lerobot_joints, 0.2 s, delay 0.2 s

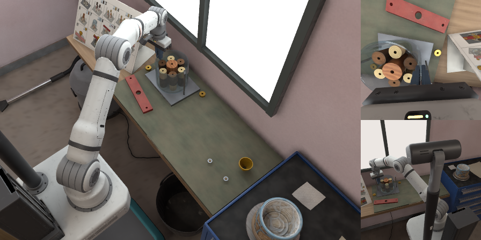R joints -29 50 66 0 64 19, 656 327 152, -1 -1 -100, -16 99 0, 4. Torso joints 529. Base. Camera 8 -555 1285, 36 41 -84, 75 -66 0
{"j1.pos": -28.8, "j2.pos": 50.3, "j3.pos": 65.9, "j4.pos": -0.1, "j5.pos": 64.3, "j6.pos": 19.5, "grip.pos": 3, "t1.pos": 528.7, "forward.pos": 0.0, "left.pos": 0.0, "turn_left.pos": 0.0}

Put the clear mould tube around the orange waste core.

{"j1.pos": -28.8, "j2.pos": 50.4, "j3.pos": 66.0, "j4.pos": -0.2, "j5.pos": 64.1, "j6.pos": 19.5, "grip.pos": 40, "t1.pos": 528.8, "forward.pos": 0.0, "left.pos": 0.0, "turn_left.pos": 0.0}
